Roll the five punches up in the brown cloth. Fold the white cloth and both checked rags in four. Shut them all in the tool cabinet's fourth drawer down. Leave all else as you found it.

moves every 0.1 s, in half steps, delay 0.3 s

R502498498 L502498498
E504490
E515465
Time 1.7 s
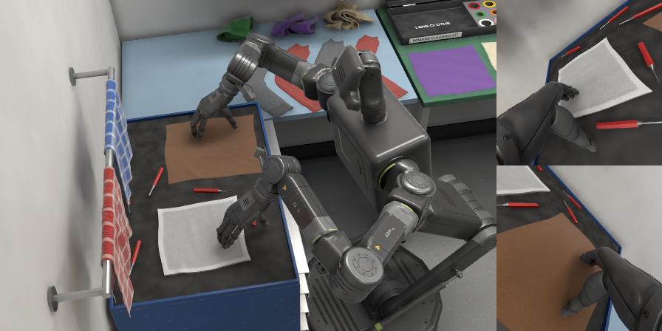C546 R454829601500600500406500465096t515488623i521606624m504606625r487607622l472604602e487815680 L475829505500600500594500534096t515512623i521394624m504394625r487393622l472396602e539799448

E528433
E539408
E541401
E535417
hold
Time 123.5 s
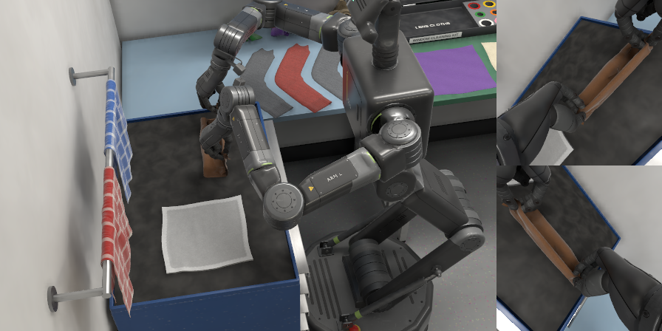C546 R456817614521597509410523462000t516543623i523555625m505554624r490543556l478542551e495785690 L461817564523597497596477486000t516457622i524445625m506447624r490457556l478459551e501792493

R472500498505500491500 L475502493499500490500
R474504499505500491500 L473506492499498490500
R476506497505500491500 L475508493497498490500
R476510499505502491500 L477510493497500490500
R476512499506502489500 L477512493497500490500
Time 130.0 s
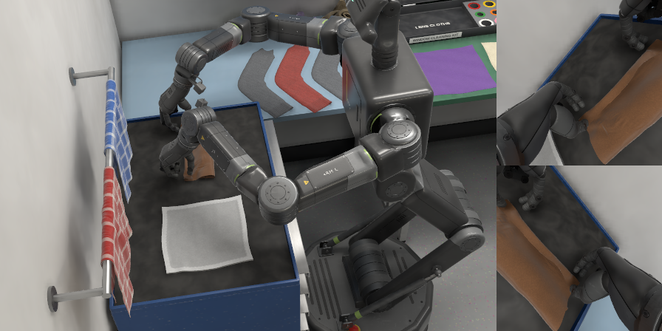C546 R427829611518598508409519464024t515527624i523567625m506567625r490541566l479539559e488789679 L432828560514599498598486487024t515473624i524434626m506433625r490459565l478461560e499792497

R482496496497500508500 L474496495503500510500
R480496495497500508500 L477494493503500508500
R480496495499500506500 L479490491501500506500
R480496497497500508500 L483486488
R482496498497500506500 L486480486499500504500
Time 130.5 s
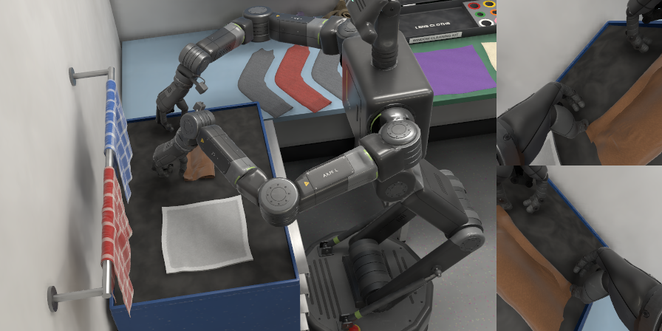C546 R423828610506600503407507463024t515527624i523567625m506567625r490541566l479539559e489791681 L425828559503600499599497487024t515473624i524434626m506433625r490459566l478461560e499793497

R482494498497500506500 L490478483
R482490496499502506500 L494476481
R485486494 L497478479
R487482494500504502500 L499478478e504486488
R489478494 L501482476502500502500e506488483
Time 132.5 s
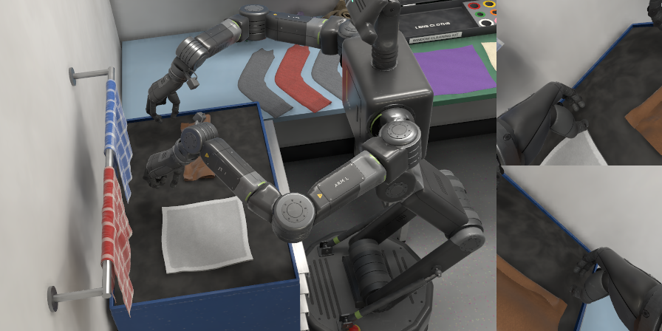C546 R418817605499600500403499477024t515527624i523567625m506567625r490541566l479539559e486785675 L423817539492600501599508487024t515473624i524434626m506433625r490459566l478461560e507790482

hold
hold
hold
hold
hold
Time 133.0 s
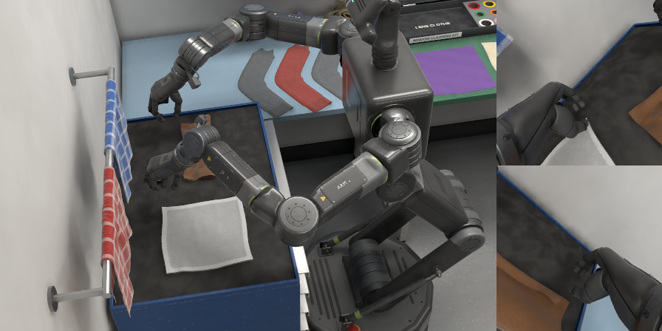C546 R420815605499600500402499479024t515527624i523567625m506567625r490541566l479539559e486785675 L424816536491600501599509487024t515473624i524434626m506433625r490459566l478461560e508790480

R504496503 L504496501
hold
hold
R502498500 L502498500
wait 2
R509500495t500494500i500506500m500506500 L505498495
R515500492t500489500i500511500m500511500 L508496489
R524502485500502500500t500487500i500513500m500513500 L513496480
R531502482500504500500 L516496474500498500500
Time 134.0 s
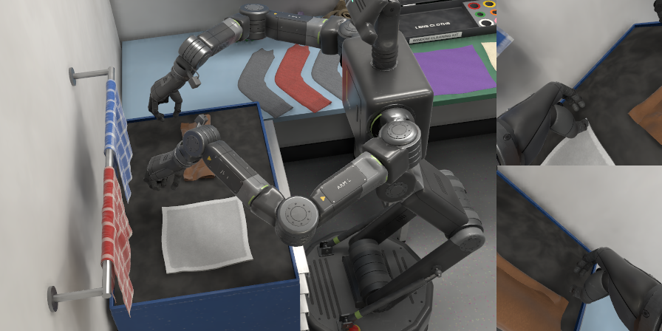C546 R420815605499600500402499479024t515527624i523567625m506567625r490541566l479539559e486785676 L424816536491600501599509487024t515473624i524434626m506433625r490459566l478461560e508790480

R535504478500506500500 L518496470
R535504480 L516494470500496500500
R535504480500504500500 L516494470e519494478
R535504480500504500500 L516494470e519492478
R535504480500504500500 L516494470500498500500
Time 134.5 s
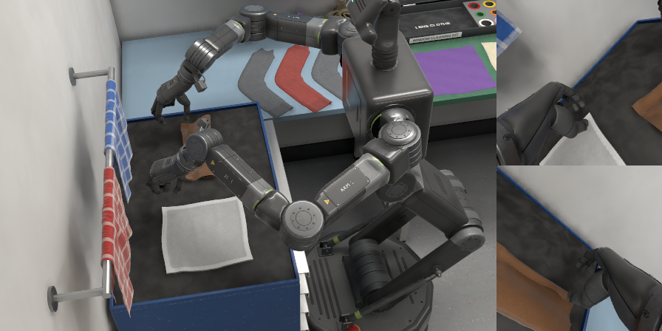C546 R425816602499600500402499482052t515513624i524581625m506581625r490541566l479539559e486785675 L426816532491600501599509488024t515473624i524434626m506433625r490459566l478461560e511791476

R535506480500504498500 L518496470
R535506480500504498500 L516496470500496500500
R533506480500504500500 L516496472
R533504480500504500500 L516494472
R535504480500504500500 L516494470498498500500
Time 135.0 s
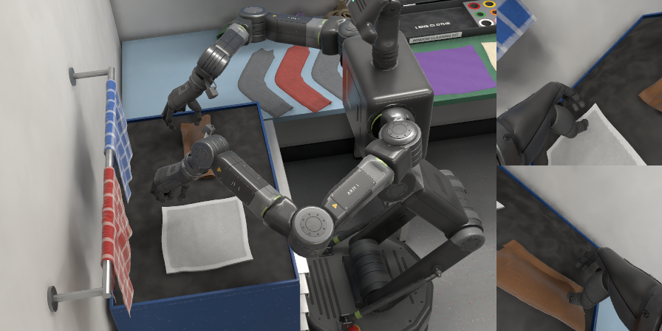C546 R433818597500600500401499485053t515513624i524581625m506581625r490541566l479539559e485786674 L430815524491600501599509490024t515473624i524434626m506433625r490459566l478461560e516790471

R535504480500504500500 L516494470
R535508482500504500500 L516496472500496500500
R528514486500504500500 L516496470
R522522489 L516496472
R513526494 L515494476500498500500
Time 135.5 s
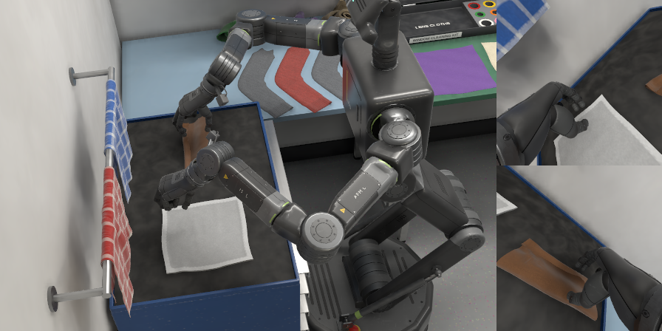C546 R440819592500600500401500488053t515513624i524581625m506581625r490541566l479539559e484787671 L433815517491600500599509492024t515473624i524434626m506433625r490459566l478461560e521790466

R506526499e500508498 L513496479
R502520500 L510496483
R502514502 L508496489
R502506502500502500500 L505496495500498500500
hold
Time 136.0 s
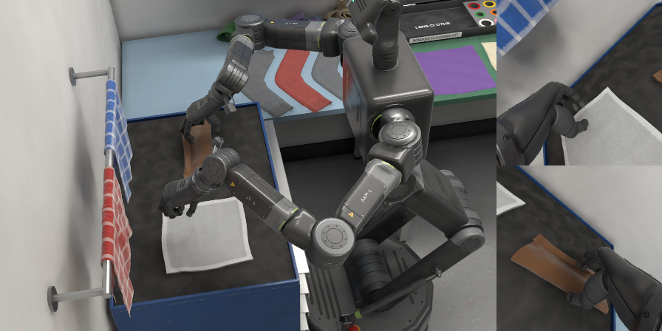C546 R445824589500600500400500490053t515513624i524581625m506581625r490541566l479539559e484790669 L436814511491600501599509494024t515473624i524434626m506433625r490459566l478461560e526790462

hold
hold
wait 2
L501496504
hold
hold
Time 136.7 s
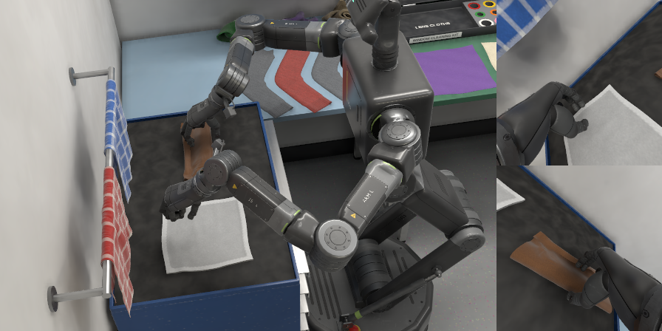C546 R445827589500600500400500491053t515513624i524581625m506581625r490541566l479539559e484791669 L437814508491600501599509495024t515473624i524434626m506433625r490459566l478461560e527790462

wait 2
R502502502
R502506502
R502510502
R502510502
R502512502
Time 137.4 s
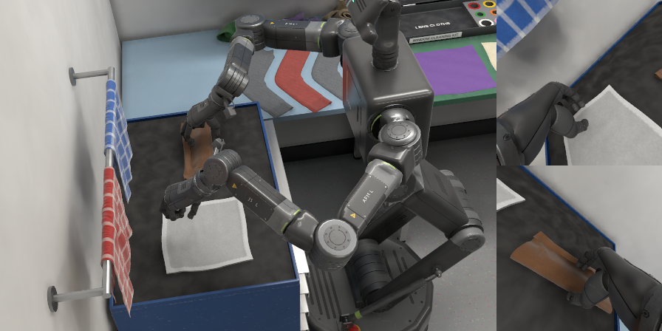C546 R445827589500600500400500491053t515513624i524581625m506581625r490541566l479539559e484791669 L437814509491600501599509495024t515473624i524434626m506433625r490459566l478461560e527790462

R502510502
hold
R502500502
hold
hold
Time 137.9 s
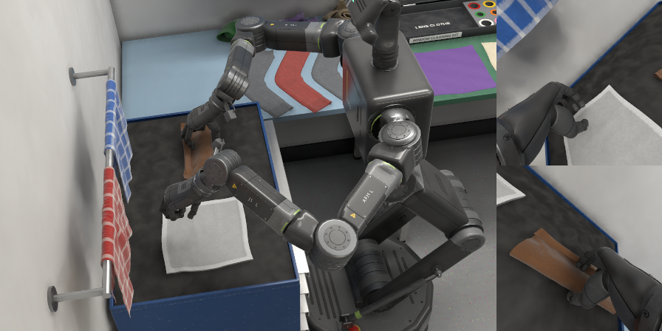C546 R445830589500600500400500491053t515513624i524581625m506581625r490541566l479539559e484792669 L437814509491600501599509495024t515473624i524434626m506433625r490459566l478461560e527790462

Rt500506500i500495500m500495500
hold
Rt500506500i500495500m500495500
Rt500504500i500495500m500495500
Rt500504500i500495500m500495500
Ri500495500m500495500
Rt500504500i500495500m500495500
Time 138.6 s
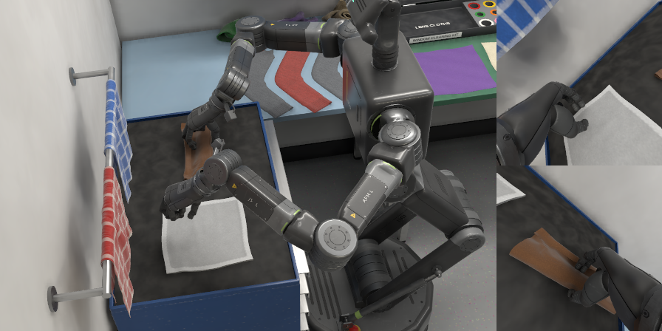C546 R445830589500600500400500491043t515518624i523576626m506576625r490541566l479539559e484792670 L437814509491600501599509495024t515473624i524434626m506433625r490459566l478461560e527790462

Rt500505500i500495500m500495500
Ri500494500m500495500
Rt500506500i500494500m500494500
Rt500502499i500493499m500494499
Ri500492499m500493499
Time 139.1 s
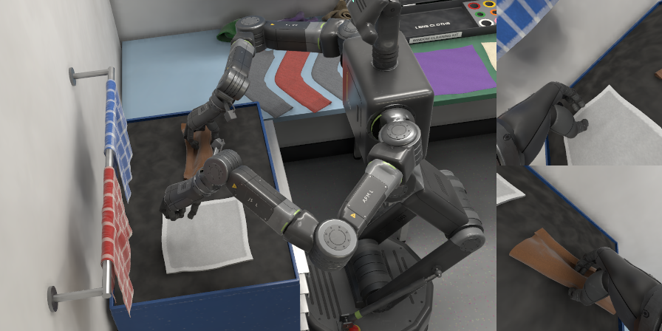C546 R445830589500600500400500491033t515521625i524569626m506569626r490541566l479539559e484792670 L437814509491600501599509495024t515473624i524434626m506433625r490459566l478461560e527790462

Ri500492499m500493499
Rt500504499i500493499m500493499
Rt500504500i499498499m499493499
Rt500504500m499495499
Rt501511499i499495499m499495498
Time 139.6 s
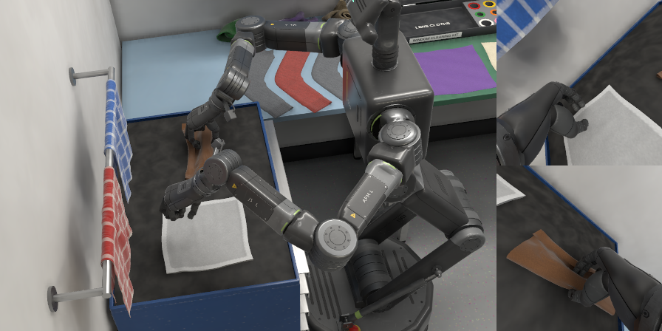C546 R445830589500600500400500491031t515517625i524563626m507564626r490541566l479539559e484792670 L437814509491600501599509495024t515473624i524434626m506433625r490459566l478461560e527790462

Rt501518497i499491498m500493496r500500497l500500497
Rt502523495i498489497m500490495l501500497
Rt502521496i498490497r500500497
R504504503500498498500t501514498i499494498m499495499r499500497l501501498
Rt501508499i500496499m499497500l500500498
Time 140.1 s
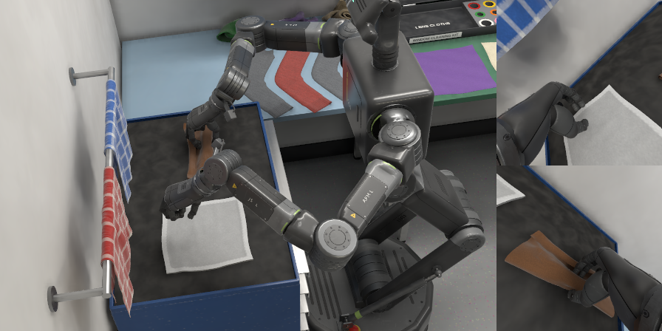C546 R445830589500600500400500491029t515517625i524561626m506561626r490541565l479539559e484792669 L437814509491600501599509495024t515473624i524434626m506433625r490459566l478461560e527790462

Rt501509499m499496499r500501498l500501498
R504508503t501511498i499494498m500495498 L502498502
Rt501513498m500494498r500501499
Rt501514497i499493498m500494498r500501499l500500499
Rt501515497m500493498r499501498
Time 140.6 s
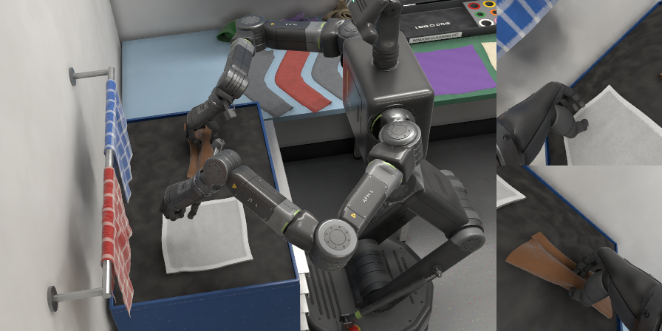C546 R445829589500600500400500490022t515521624i524558625m506559625r490541560l479540555e484792670 L437814509491600501599509495024t515473624i524434626m506433625r490459566l478461560e527790462

Rt501516497i499492498l500500499
Rt501517496i498491497m499492497l500501499
Rt502519496m499491497r500501498l500501498
Rt502520496i498490497
hold
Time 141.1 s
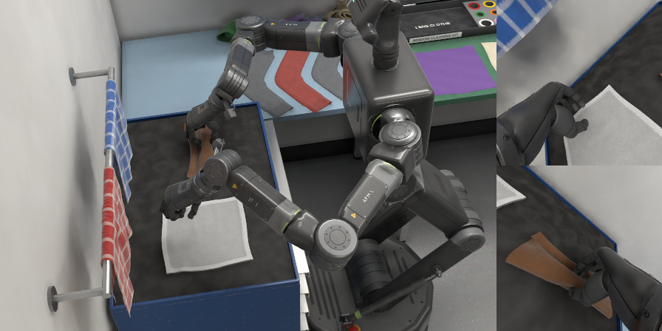C546 R445829589500600500400500490022t515522624i524558625m507559625r490542559l478540553e484792670 L437814509491600501599509495024t515473624i524434626m506433625r490459566l478461560e527790462

Rm499490496
R504510503t502521495i498489496r500500499
hold
hold
R504506503
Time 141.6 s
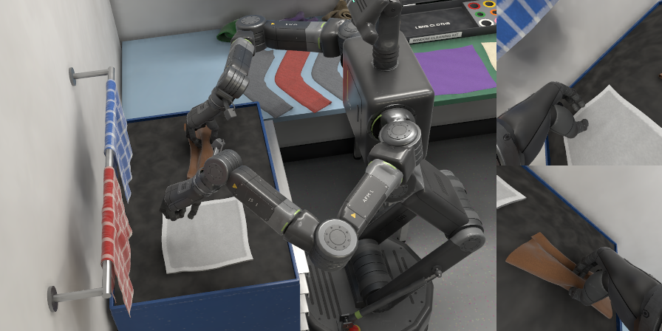C546 R445829589500600500400500490021t515522625i524557626m506558625r490543557l478541551e484792670 L437814509491600501599509495024t515473624i524434626m506433625r490459566l478461560e527790462

R504502503
R504498503
R504494503
R504490503
R504486503
R502484502
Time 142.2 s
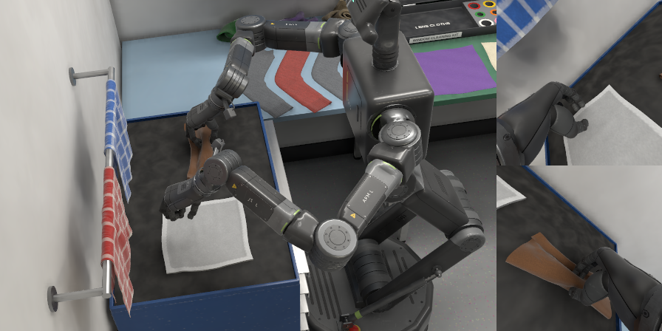C546 R445828589500600500400500490021t515522625i524557626m506558625r490543556l478541551e484792669 L437814509491600501599509495024t515473624i524434626m506433625r490459566l478461560e527790462

R502484502m500491496
R502484500i498489496
R502484500
R502486500
Rt502521495
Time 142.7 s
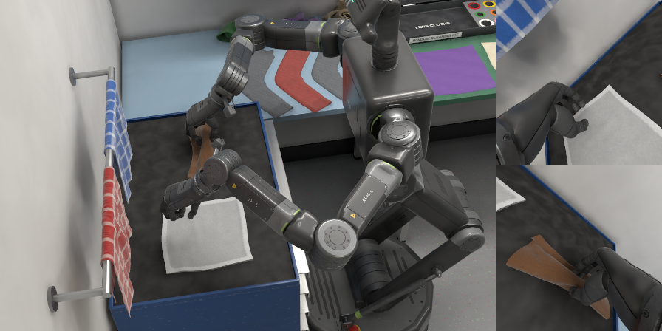C546 R445826590500600500400501490019t515523624i524557626m506557625r490543556l478541551e484791669 L437814509491600501599509495024t515473624i524434626m506433625r490459566l478461560e527790462

Rm499490496
hold
Ri497489496
Rt502522495
Ri498488496
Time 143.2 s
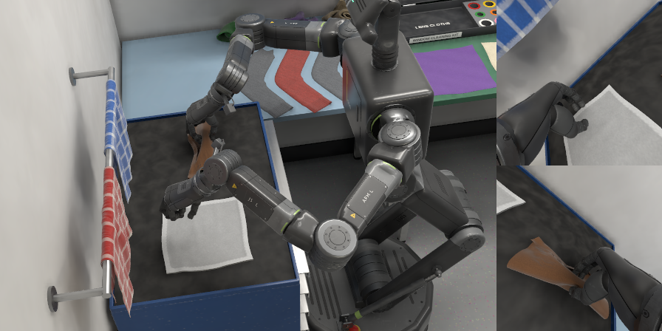C546 R445825589500600500400500490018t515523625i524556626m506557625r490543556l478541551e484790669 L437814509491600501599509495024t515473624i524434626m506433625r490459566l478461560e527790462

hold
Rm500489495
Rt502523494i497488496
hold
Rm499489495
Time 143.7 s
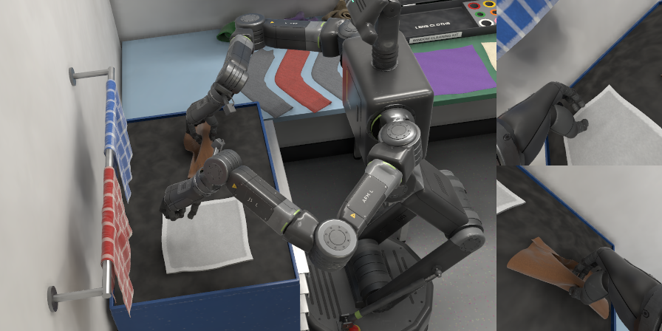C546 R445825589500600500400500490018t515523625i525556626m506557626r490543556l478541551e484790669 L437814509491600501599509495024t515473624i524434626m506433625r490459566l478461560e527790462

Ri497488496
hold
R504494503t502524494m499488495
R504488503i497488495
R506480501
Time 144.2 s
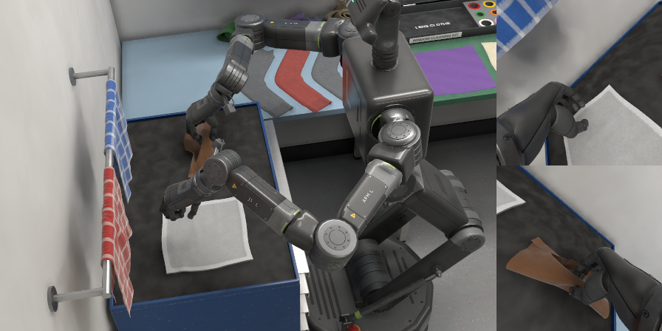C546 R445825589500600500400500490018t515523625i525555627m506556626r490543556l478541551e484790669 L437814509491600501599509495024t515473624i524434626m506433625r490459566l478461560e527790462

R508472501t502520496i497490497m500490496
R512470502t501514497i498493498m500493497r500500501l501500501
R512468504r500499503l501499502
R514470502498500502500t501515497i498492497m499492497r500499503l501499503
R516472502r500499503e500482502
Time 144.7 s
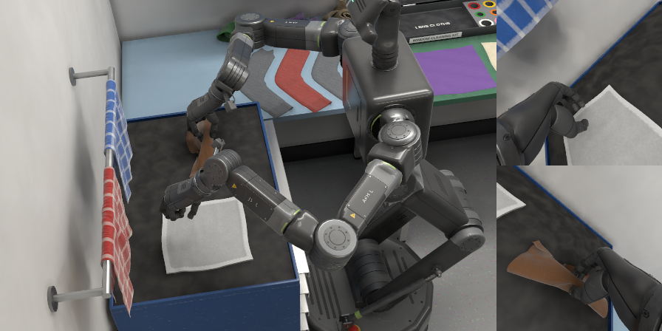C546 R446822589500600500400500490017t514523625i525554626m506555627r490543556l478541551e484789669 L437814509491600501599509495024t515473624i524434626m506433625r490459566l478461560e527790462

R522478503t501505499
R524482505t501506499i499496499m500497499
R527486506500500502500t501508498r500500499l500500499
R530488504t501509497i498494498m500496498
R532492504499500504500t501511497i498493497m499495498r500501498
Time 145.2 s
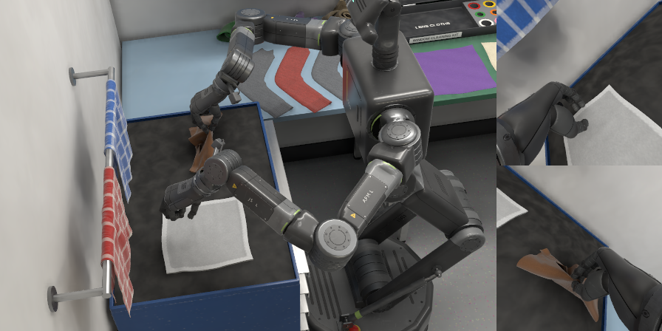C546 R449816590499600499400499490000t515535623i523548624m506548624r490541560l479540554e483785670 L437814509491600501599509495024t515473624i524434626m506433625r490459566l478461560e527790462

R532494504t501512496i498493497m499494497l500501499
R532496504500500502500t501514496i498492497m499494497r500501498l500501499
R532496502500498502500t501515495m499493497l500501498
R532496504i497491496r500501498
R532496504500500502500t502516495
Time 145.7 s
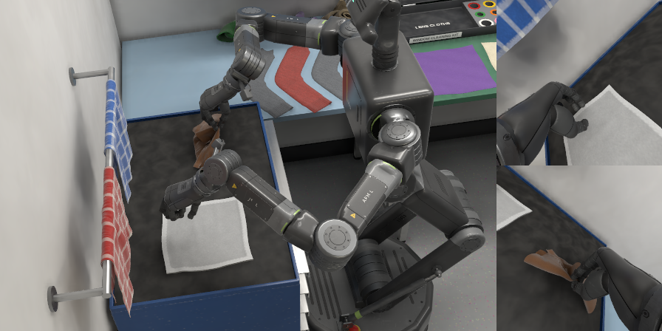C546 R457814590497600499401497490000t515535624i524547625m506547624r490542558l478541553e484784671 L437814509491600501599509495024t515473624i524434626m506433625r490459566l478461560e527790462

R532496504500500502500m500493497e501490504
R532496504499500504500i497494497e501484504
R532494504e501478504
R534496504500500502500m501493496e500482500
R532496504500500502500t502517494e500480498
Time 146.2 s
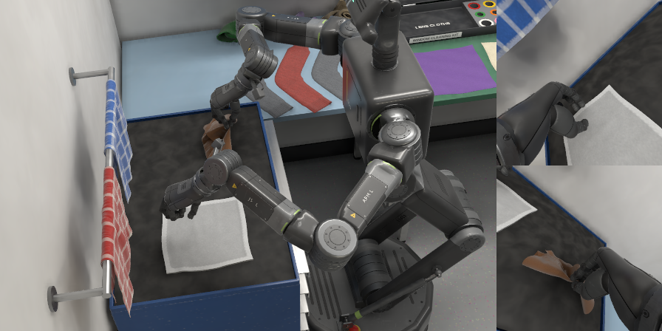C546 R464813591495600499401495490000t515536624i524545624m504546625r490543556l478542551e484784671 L437814509491600501599509495024t515473624i524434626m506433625r490459566l478461560e527790462

R532498504e500480498
R528496504500500502500e502474502
R528496504500500502500e502474502
R522496503e502476502
R518498502500500502500e501482496
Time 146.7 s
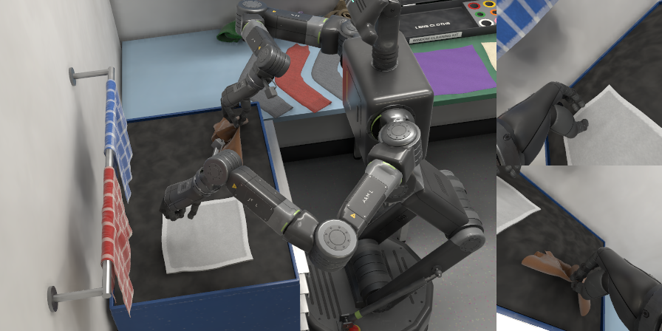C546 R471813592493600499401493490000t515535624i524545624m508546625r490543556l478542551e484779672 L437814509491600501599509495024t515473624i524434626m506433625r490459566l478461560e527790462

R510496501e500486500 Le500498500
hold
hold
R504500503
hold
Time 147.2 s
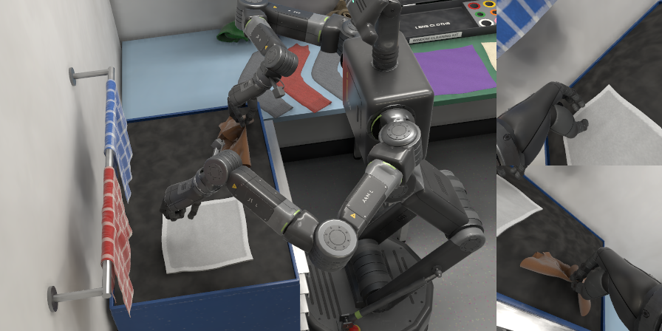C546 R475813592491600499401491490000t515535624i524545624m507546625r490543556l478542551e484774672 L437814509491600501599509495024t515473624i524434626m506433625r490459566l478461560e527790462

hold
hold
R502498502
hold
hold
hold
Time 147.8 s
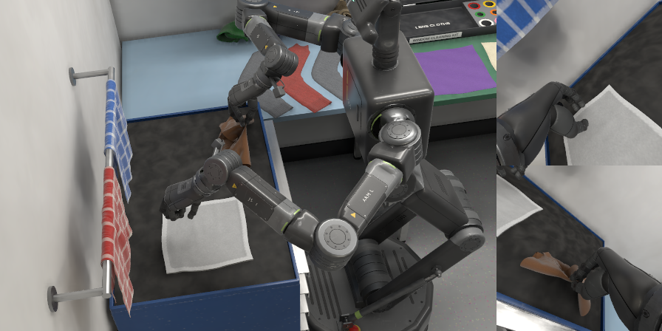C546 R475813592491600499401491490000t515535624i524545624m507546625r490543556l478542551e485774672 L437814509491600501599509495024t515473624i524434626m506433625r490459566l478461560e527789462

L499498510498508500500
L493498521498516500500
L487496537498526498500
L484496546498532498500
L483496552498538498500
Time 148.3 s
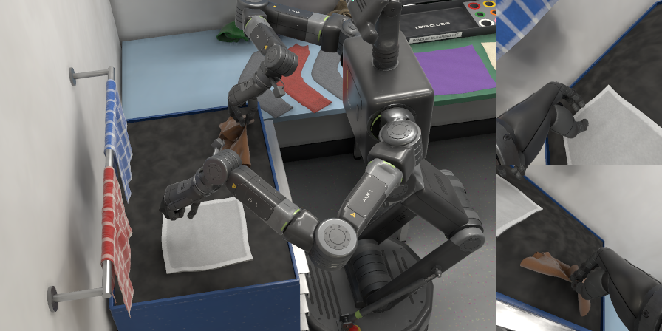C546 R475813592491600499401491490000t515535624i524545624m507546625r490543556l478542551e485774672 L437814509491600500599509494024t515473624i524434626m506433625r490459566l478461560e527789462

L483498550498538498500
L483498550498538498500
L481498550498538498500
L481496552500538500500
L481496550500538500500
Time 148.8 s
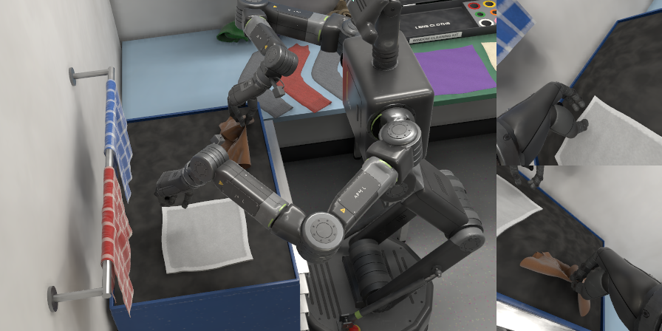C546 R475813592491600499401491490000t515535624i524545624m507546625r490543556l478542551e485774672 L433814520494600501593506465024t515473624i524434626m506433625r490459566l478461560e520790467

L483496550498538498500
L483498550498538498500e462490543
L483498550498538498500
L481498550498538498500
L481496550498538498500
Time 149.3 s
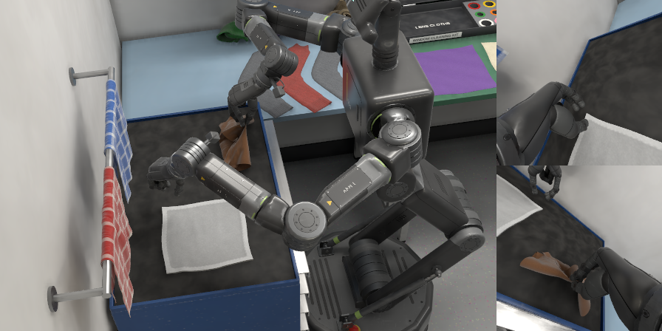C546 R475813592491600499401491490000t515535624i524545624m507546625r490543556l478542551e485774672 L428814532496600501578504437024t515473624i524434626m506433625r490459566l478461560e512790476

L483498550498536498500
L483498550498536498500
L483496550498538500500
L484496544498534500500
L487498537498528500500
